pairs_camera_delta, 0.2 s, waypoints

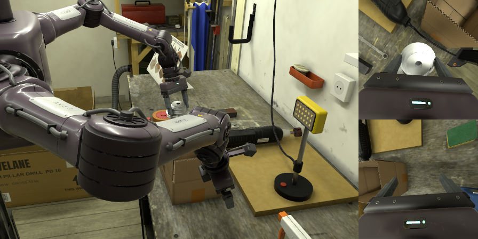R 118 180 855, 23 59 77, 25 73 -64, 110. L -3 -46 1297, 20 94 26, -72 32 -62, 83. Base. Camera 765, 1 -88 -48

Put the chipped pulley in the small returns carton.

R: position x=+0 y=+0 z=+0 | L: position x=+5 y=-28 z=-42 rotation rx=-0.1 ry=+5.3 rz=+2.9 grip=-10 | base forward=+0 left=+0 turn_left=+0.0
